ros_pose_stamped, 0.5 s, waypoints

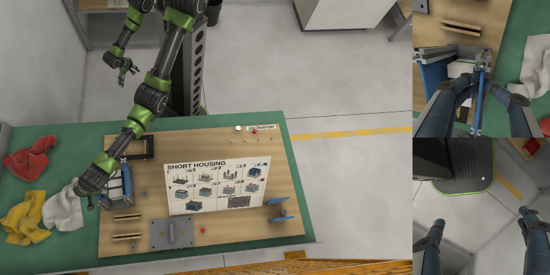R 129 -222 685, 0 0 -100, 100 0 0, 126, tips 0 -75 146, 12 74 147, -12 74 147. L 718 311 973, -9 4 -99, 78 -62 -10, 0, tips 0 9 144, 12 -7 146, -12 -7 146. Base. Camera 667 739 2075, -35 -22 -91, -64 77 7
right_pose: {position: {x: 0.1286, y: -0.2217, z: 0.6853}, orientation: {x: 0.707, y: 0.707, z: 0.000, w: 0.000}}
right_gripper: {position: 0.1261}
right_thumb: {thumb_x: 0.0000, thumb_y: -0.0749, thumb_z: 0.1456}
right_index: {index_x: 0.0115, index_y: 0.0737, index_z: 0.1467}
right_middle: {middle_x: -0.0115, middle_y: 0.0737, middle_z: 0.1467}
left_pose: {position: {x: 0.7176, y: 0.3108, z: 0.9726}, orientation: {x: -0.899, y: -0.434, z: 0.034, w: 0.039}}
left_gripper: {position: 0.0000}
left_thumb: {thumb_x: 0.0000, thumb_y: 0.0093, thumb_z: 0.1443}
left_index: {index_x: 0.0115, index_y: -0.0071, index_z: 0.1458}
left_middle: {middle_x: -0.0115, middle_y: -0.0072, middle_z: 0.1463}
base: {forward: 0.0000, left: 0.0000, turn_left: 0.000}

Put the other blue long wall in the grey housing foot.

right_pose: {position: {x: 0.1283, y: -0.2218, z: 0.6854}, orientation: {x: 0.707, y: 0.707, z: 0.000, w: 0.000}}
right_index: {index_x: 0.0115, index_y: 0.0736, index_z: 0.1468}
right_middle: {middle_x: -0.0115, middle_y: 0.0736, middle_z: 0.1468}
left_pose: {position: {x: 0.7171, y: 0.3101, z: 0.9657}, orientation: {x: -0.899, y: -0.434, z: 0.038, w: 0.039}}
left_thumb: {thumb_x: 0.0000, thumb_y: -0.0149, thumb_z: 0.1312}
left_index: {index_x: 0.0115, index_y: 0.0177, index_z: 0.1310}
left_middle: {middle_x: -0.0115, middle_y: 0.0164, middle_z: 0.1338}
base: {forward: -0.0001, left: 0.0002, turn_left: 0.000}
